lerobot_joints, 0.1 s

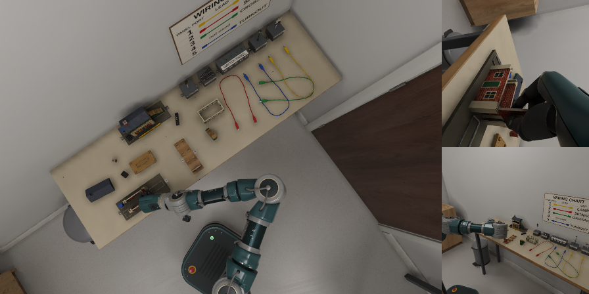R joints 76 84 -96 127 43 -23 -9, 497 -231 77, 62 -17 -77, 38 92 10, 0, tips 14 40 124, 16 54 125, 6 45 63, -10 43 55, -22 42 50. Torso joints 628. Base. Camera 275 -451 1277, 6 -9 -99, -84 -54 0
{"j1.pos": 76.1, "j2.pos": 83.7, "j3.pos": -96.0, "j4.pos": 127.0, "j5.pos": 42.6, "j6.pos": -23.1, "j7.pos": -9.3, "grip.pos": 0, "thumb_x.pos": 13.9, "thumb_y.pos": 40.0, "thumb_z.pos": 124.0, "index_x.pos": 16.3, "index_y.pos": 54.4, "index_z.pos": 125.1, "middle_x.pos": 6.5, "middle_y.pos": 44.9, "middle_z.pos": 62.9, "ring_x.pos": -9.9, "ring_y.pos": 42.9, "ring_z.pos": 55.4, "little_x.pos": -22.1, "little_y.pos": 42.0, "little_z.pos": 50.4, "t1.pos": 627.5, "forward.pos": 0.0, "left.pos": 0.0, "turn_left.pos": 0.0}

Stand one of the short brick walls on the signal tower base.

{"j1.pos": 75.6, "j2.pos": 83.5, "j3.pos": -96.1, "j4.pos": 126.9, "j5.pos": 41.5, "j6.pos": -22.9, "j7.pos": -8.5, "grip.pos": 0, "thumb_x.pos": 15.7, "thumb_y.pos": 47.9, "thumb_z.pos": 121.7, "index_x.pos": 17.3, "index_y.pos": 47.5, "index_z.pos": 122.9, "middle_x.pos": 6.4, "middle_y.pos": 44.9, "middle_z.pos": 63.0, "ring_x.pos": -10.0, "ring_y.pos": 42.7, "ring_z.pos": 55.7, "little_x.pos": -21.7, "little_y.pos": 42.1, "little_z.pos": 50.3, "t1.pos": 627.5, "forward.pos": 0.0, "left.pos": -0.2, "turn_left.pos": 0.0}
